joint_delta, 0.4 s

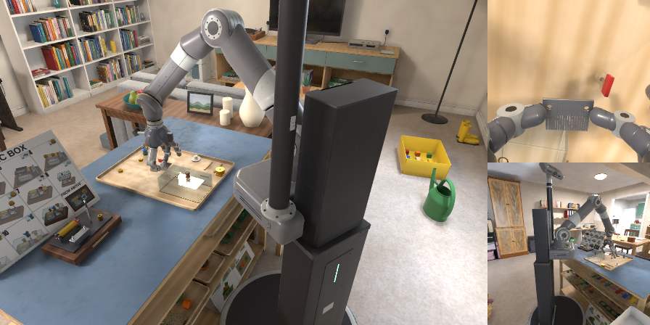R joints -16 41 15 98 -28 50 73, 566 267 861, 0 0 -100, 69 -72 1, 50, tips 0 -38 162, 30 101 174, 0 35 164, -30 100 174. Torso joints 746. Base. Camera -539 561 1566, 72 -45 -54, -53 -85 0

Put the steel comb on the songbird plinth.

R500406573616455361435485t500503499i500500500m500496498r500500500 B500500500
